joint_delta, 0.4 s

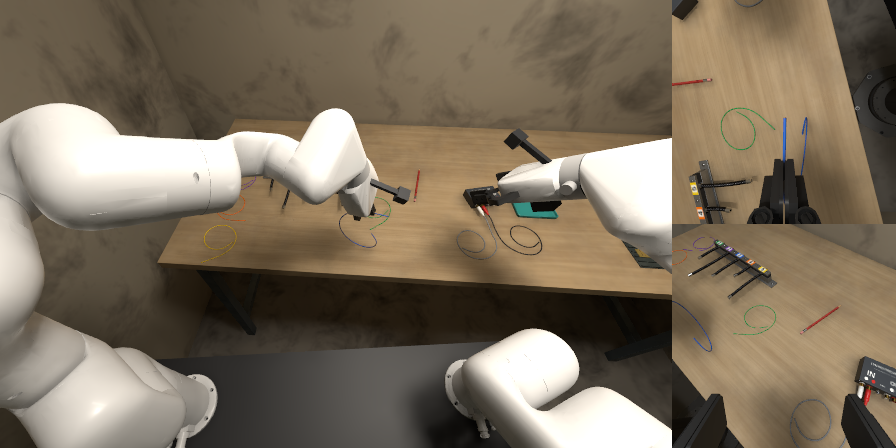R joints 20 -62 -36 155 -3 45 -43, 402 -370 248, 59 40 -71, 56 -83 0, 89. L joints 37 1 13 118 5 40 -67, 412 -101 186, 20 -32 -93, -88 35 -31, 1. Camera -27 -4 680, 62 -3 -78, -5 -100 0

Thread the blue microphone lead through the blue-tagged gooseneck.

R500500501500500500501500 L476437482543513518642499
